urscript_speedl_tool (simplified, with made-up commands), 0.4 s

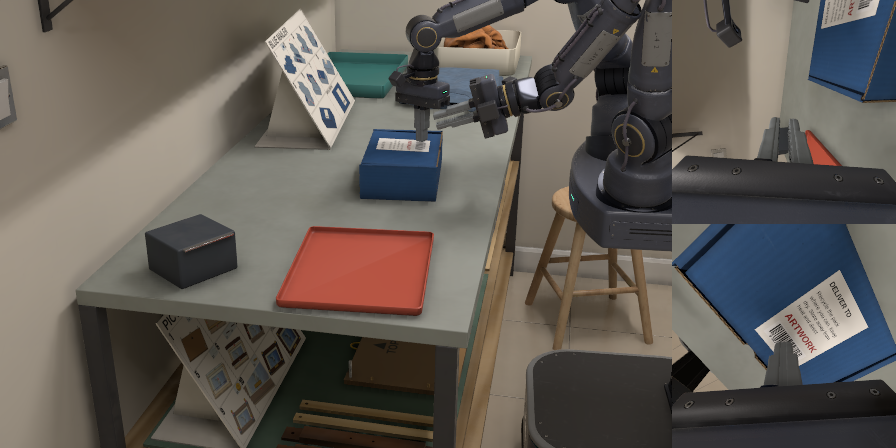R 174 611 1861, 0 100 0, -78 0 62, 0. L 196 522 1687, -94 31 14, 30 95 -5, 10. Base. Camera 1540, -1 40 92, 100 2 0

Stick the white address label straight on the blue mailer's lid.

right: speedl(in_tool([-0.058, 0.027, -0.080, -0.02, 0.02, 0.12]), a=5)
right: rq_move(162)
left: speedl(in_tool([-0.010, -0.003, -0.001, 0.00, 0.00, -0.01]), a=5)
left: rq_move(151)
set_base([0.000, 0.000, 0.000])
